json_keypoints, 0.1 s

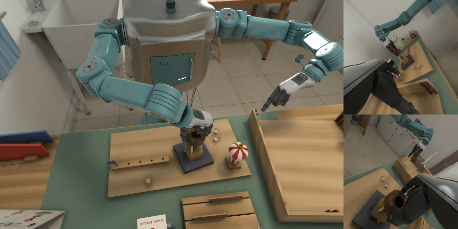R 592 7 139, 0 -1 -100, -13 99 -1, 38, tips 16 9 125, 15 80 125, 7 45 63. L 509 313 133, 8 -25 -97, -33 91 -26, 72, tips 15 12 123, 16 -105 124, 6 -44 75. Base. Camera 942 -124 668, -64 10 -76, 16 99 -1
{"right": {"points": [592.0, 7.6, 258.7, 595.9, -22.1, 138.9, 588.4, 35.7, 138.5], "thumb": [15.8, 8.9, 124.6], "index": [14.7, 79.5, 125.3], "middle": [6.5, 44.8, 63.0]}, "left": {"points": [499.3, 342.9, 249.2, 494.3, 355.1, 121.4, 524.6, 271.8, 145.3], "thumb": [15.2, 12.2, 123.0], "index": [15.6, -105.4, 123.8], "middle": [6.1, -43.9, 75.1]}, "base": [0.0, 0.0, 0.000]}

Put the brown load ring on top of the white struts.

{"right": {"points": [592.0, 7.6, 258.8, 594.9, -14.6, 138.9, 589.4, 28.3, 138.6], "thumb": [15.8, 18.9, 123.6], "index": [15.7, 69.6, 124.3], "middle": [6.6, 44.9, 62.9]}, "left": {"points": [502.2, 338.1, 252.4, 498.5, 349.2, 125.3, 526.4, 269.8, 147.3], "thumb": [15.2, 7.2, 124.0], "index": [15.6, -100.4, 124.8], "middle": [5.7, -43.8, 73.9]}, "base": [0.0, 0.1, 0.000]}
